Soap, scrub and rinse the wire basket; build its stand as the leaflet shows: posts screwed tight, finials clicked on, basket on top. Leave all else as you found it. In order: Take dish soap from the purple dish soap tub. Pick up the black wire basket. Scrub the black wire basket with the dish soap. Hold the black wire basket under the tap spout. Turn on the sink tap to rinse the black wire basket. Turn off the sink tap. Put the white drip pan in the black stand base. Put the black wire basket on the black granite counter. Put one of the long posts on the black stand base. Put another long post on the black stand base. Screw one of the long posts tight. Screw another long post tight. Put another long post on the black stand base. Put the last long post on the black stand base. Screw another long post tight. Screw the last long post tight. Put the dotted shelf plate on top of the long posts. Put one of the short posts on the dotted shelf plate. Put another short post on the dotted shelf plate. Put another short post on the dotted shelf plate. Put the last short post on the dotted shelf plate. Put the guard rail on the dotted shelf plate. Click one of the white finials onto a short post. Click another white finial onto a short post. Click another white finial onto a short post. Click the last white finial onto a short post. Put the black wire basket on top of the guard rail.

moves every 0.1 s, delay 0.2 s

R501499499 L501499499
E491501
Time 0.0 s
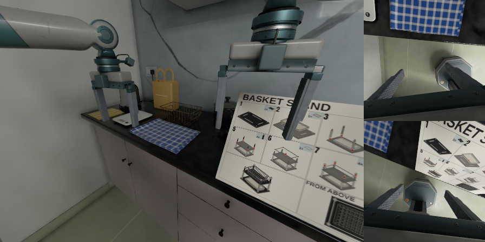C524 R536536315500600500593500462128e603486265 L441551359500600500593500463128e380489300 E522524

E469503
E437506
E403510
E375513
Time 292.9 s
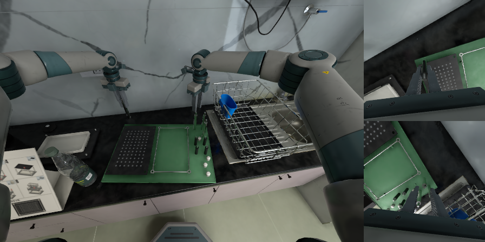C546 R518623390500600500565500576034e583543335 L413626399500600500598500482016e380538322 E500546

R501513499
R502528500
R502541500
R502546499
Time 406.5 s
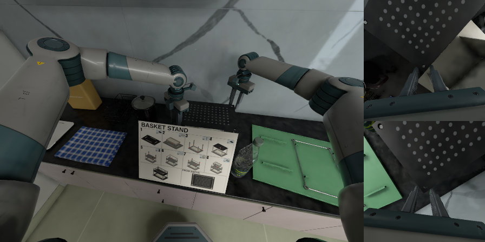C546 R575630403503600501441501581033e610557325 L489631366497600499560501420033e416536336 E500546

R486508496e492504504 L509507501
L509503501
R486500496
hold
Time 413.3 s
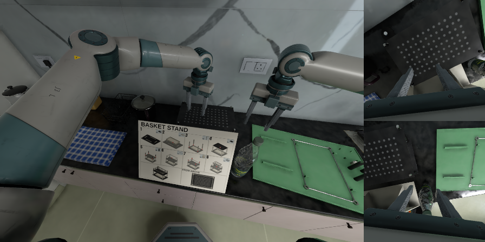C546 R575604342500600500587500450070e644543293 L515617378500600500586500450070e441532338 E500546

B500499499
B499491492
B498478478
B496464463
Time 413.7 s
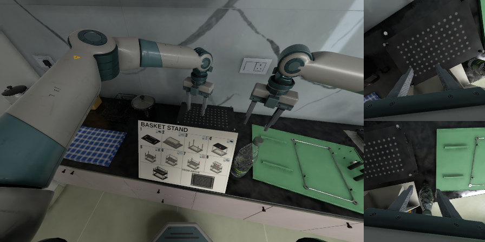C546 R575604342501600500587499450070e645543293 L515617378500600500586500450070e443532338 E500546

L507499497 B494454451
B493448446
B493449448
B494457456
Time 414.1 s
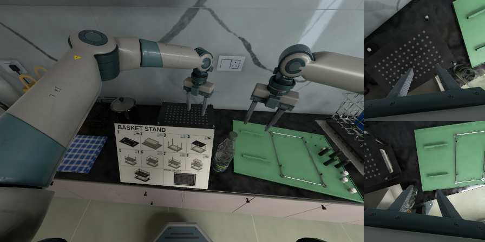C546 R575605341500600500587500450070e644543292 L515617377500600500586500450070e442532337 E500546

R492497499 B496470468
B499486483
B501491488
B502483480
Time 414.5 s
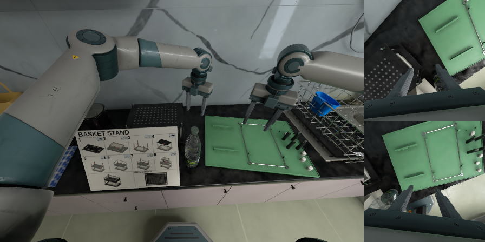C546 R572605342500600500587501450070e640543295 L513617378499600500586501450070e437532338 E500546

B504468466
B505456454
B505448447
B505448447
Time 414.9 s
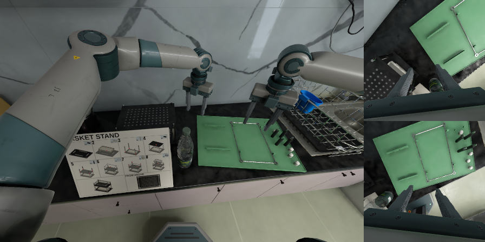C546 R576604342501600500587499450070e647543293 L516617378501600500586499450070e445532338 E500546

B505455454
B504468465
B502483480
B502491489
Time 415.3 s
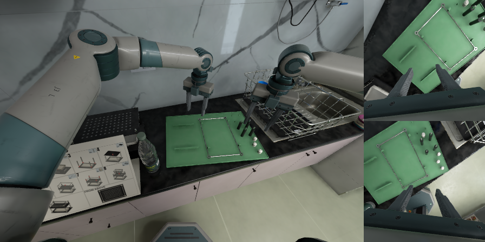C546 R573605342499600500587501450070e640543293 L513617378499600500586501450070e437532337 E500546

B505485483
B511471468
B515458454
B517450446
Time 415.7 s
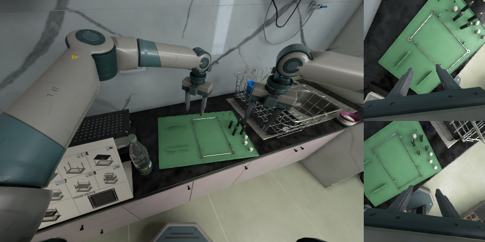C546 R576603342502600500587499450070e648543294 L516617378501600500586499450070e446532339 E500546

B517449446
B516456452
B512468464
B506483480
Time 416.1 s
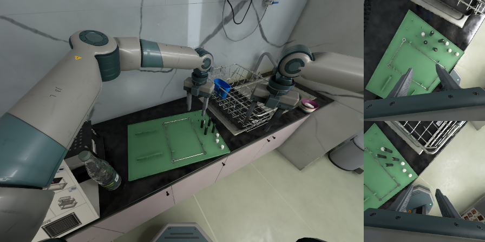C546 R574605341499600500587500450070e641543292 L514618377499600500586501450070e438532336 E500546

hold
hold
hold
hold
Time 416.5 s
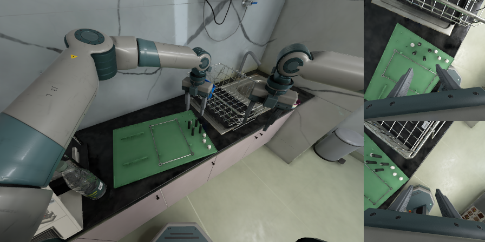C546 R573604342500600500587500450070e643543294 L514617378500600500586500450070e440532338 E500546

hold
hold
hold
hold
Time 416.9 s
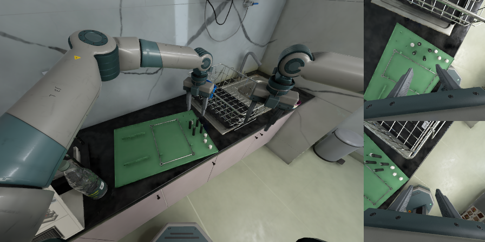C546 R575605342500600500587500450070e643543293 L515618378500600500586500450070e441532338 E500546

hold
hold
hold
L500501499
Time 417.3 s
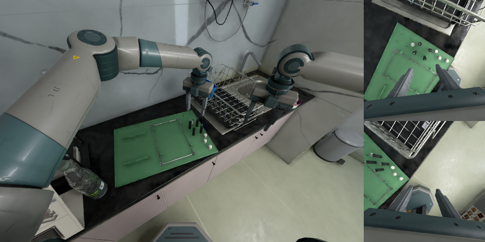C546 R574604342500600500587500450070e644543293 L515617378500600500586500450070e441532338 E500546

L500512499
L500526499
L501543499
L502552499e510534504
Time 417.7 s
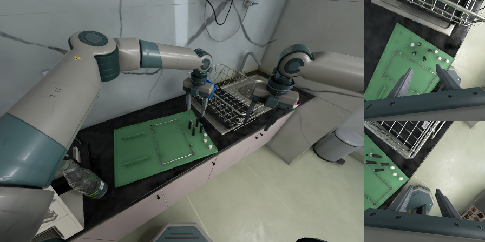C546 R574604342500600500587500450070e643543293 L515621378500600500586500450070e441534338 E500546

L502549499e510531503
L502539498
L501523498
L500511498
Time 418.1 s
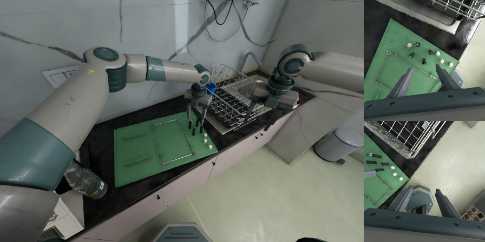C546 R574605342500600500587500450070e644543293 L516637378500600500586500450070e444544339 E500546

hold
hold
hold
L498512500500500500464
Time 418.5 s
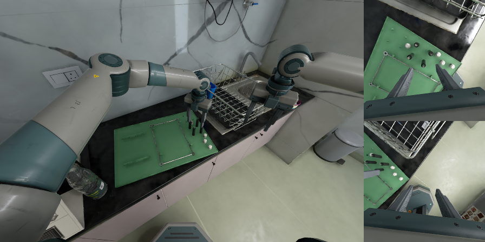C546 R574605342500600500587500450070e644543293 L516640378500600500586500450070e444546339 E500546

L497526500
L497538499
L498541499e509529500
L499539499e507526498
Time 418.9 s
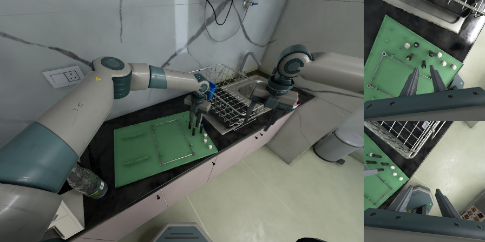C546 R574605342500600500587500450070e644543293 L516647378499600500586500450034e445551340 E500546

L499534499e508523498
L499522499
hold
hold
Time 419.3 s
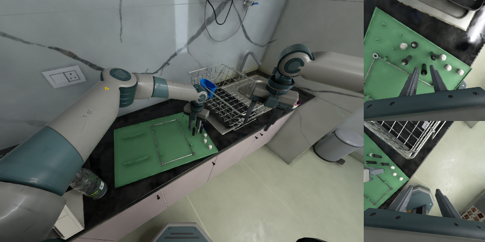C546 R574605342500600500587500450070e644543293 L515659378500600500586500450034e447558339 E500546

hold
hold
R498499499500500500464 L499499499500500500466
hold
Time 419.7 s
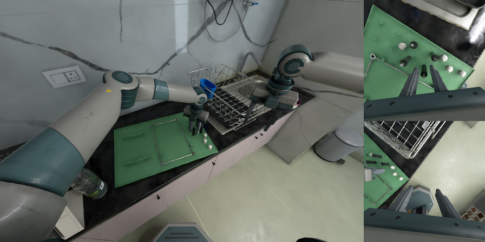C546 R574605342500600500587500450070e644543293 L516659378500600500586500450034e447558339 E500546

hold
hold
hold
hold
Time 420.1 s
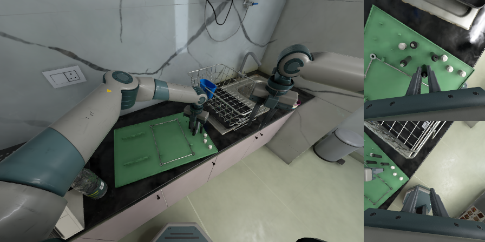C546 R574605342500600500587500450034e643543293 L516659378499600500586500450016e447559339 E500546

R493502504 L499490499
R482508512 L499475499500499499500
R468516523 L491460498500498499500
R456522532 L476453496500496499500
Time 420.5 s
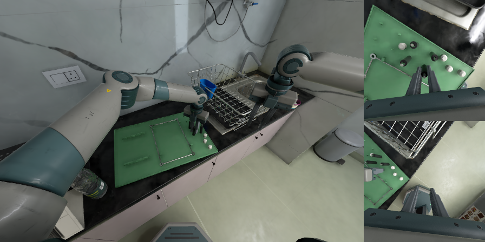C546 R572606343500600500587500450034e642543296 L515657378500600500586500450016e446557339 E500546

R448526538 L457457494500495500500e458466501
R444528540 L442465493500494500500e445469498
R444528541 L433473491499494500500e441472495
R445529541 L429477490499494500500
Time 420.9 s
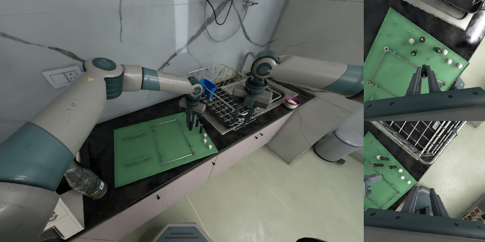C546 R558614355500600499587499450034e629546310 L505643377500600501589500454016e433546339 E500546

R445529541 L428478490499495501500
R445529541e443516537 L428479490499495501500
R445529541e441516533 L427479491499494501500
R445528541e437515531 L427479490499494500500
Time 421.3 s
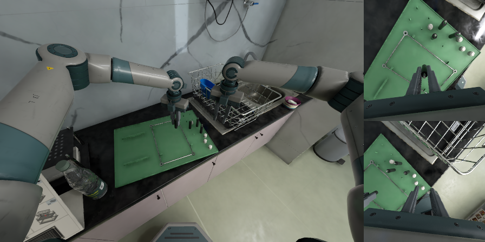C546 R540624369501600499587499450034e612552324 L483636374500600501591500460016e412538336 E500546

R445529541 L427479490500494500500
R445529541 L428479490500494500500
R450526538 L428479491500494501500e446489470
R459522532 L429479491499494501500e449490468
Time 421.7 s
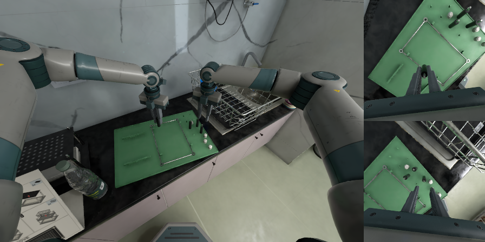C546 R523634382501600499587499450034e591557333 L459630372501600501594500466016e391533327 E500546

R471514522 L429478490499494501500e451491466
R485508512 L430478490499494500500e452495464
L430478490500495500500e454496462
L430479490500495501500e458498462
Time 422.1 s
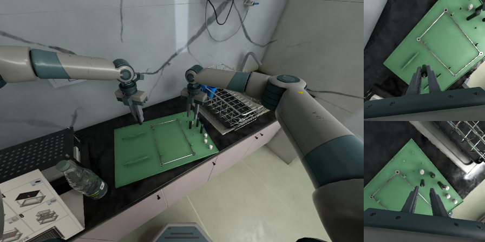C546 R511640391501600499587499450034e576561337 L436623369501600500596500473016e374530315 E500546

L430479490500494501500e461500462
L430479491500494501500e465501463
L436481492500494501500e470501466
L446484492e478501473
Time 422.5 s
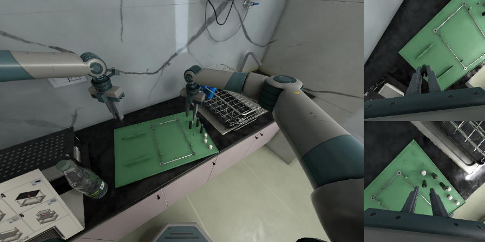C546 R511640392500600500587500450034e576561337 L412616367501600500598499479016e359529302 E500546

L463488494500497501500
L480492496
hold
hold
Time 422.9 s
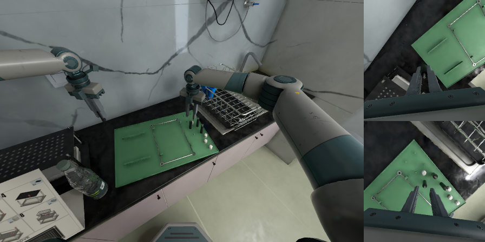C546 R511640392500600500587500450034e577561337 L398612365500600501598500483016e352529294 E500546

hold
hold
hold
hold
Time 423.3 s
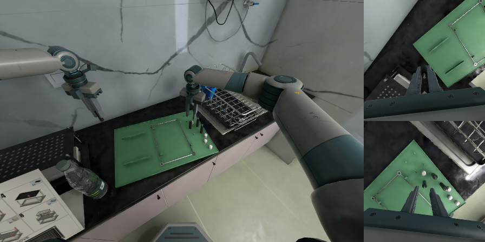C546 R511640392500600500587500450034e576561337 L397612365500600500599500483016e352529293 E500546

L502498499
R502499499 L503498499
hold
hold
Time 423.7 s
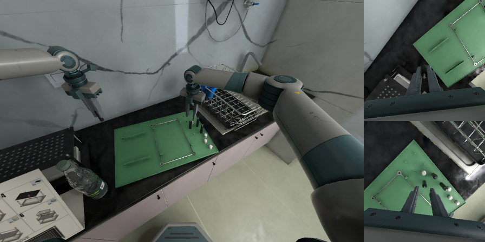C546 R511640392500600500587500450034e576561337 L397612365500600500599500483016e352529293 E500546

hold
hold
R502512499
R503525500
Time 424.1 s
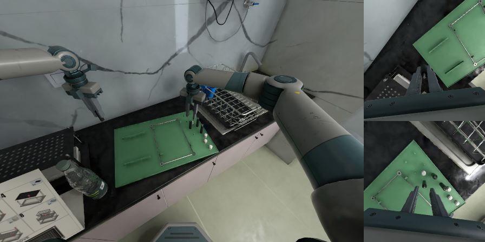C546 R511640392500600500587500450034e576561337 L397612365500600500599500483016e352529293 E500546

R503538500
R502541500
R501539499e491522498
R501534498e492519498
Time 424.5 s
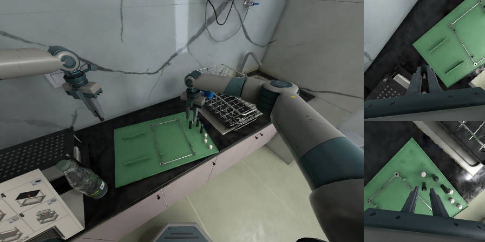C546 R512650392500600500587499450034e575567337 L397612365500600501599500483016e352529293 E500546

R501522499e494511498
R501511498
hold
R501500499
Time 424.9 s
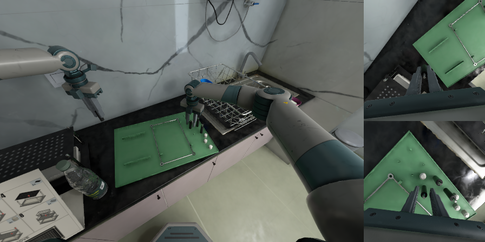C546 R512659392500600500587500450034e574572336 L397612365500600500599500483016e352529293 E500546

hold
hold
R501499499500500500466
hold
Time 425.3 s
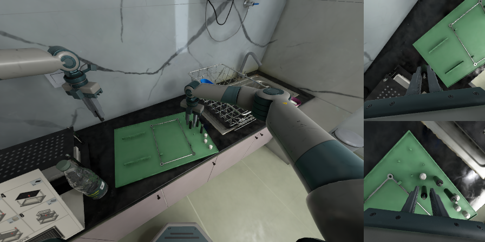C546 R512659392500600500587500450034e574572336 L397612365500600500599500483016e352529293 E500546

hold
hold
hold
hold
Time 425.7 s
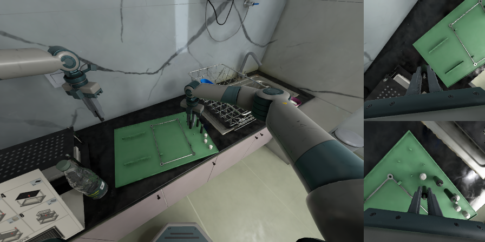C546 R512659392501600500587499450016e574572336 L397612365500600500599500483016e352529293 E500546

R500491498
R497478497500499501500
R488465492500494501500
R475457486500488500500
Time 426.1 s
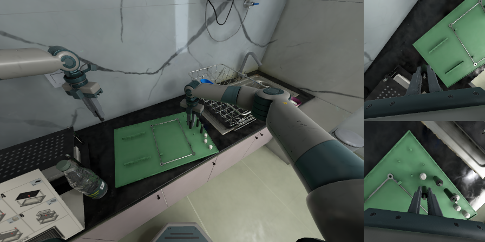C546 R512657392500600500587500450016e574571336 L397612365500600500599500483016e352529293 E500546

R464455479500482500500
R457454477500480500500
R454454475500478500500e473474505
R455454475500478500500
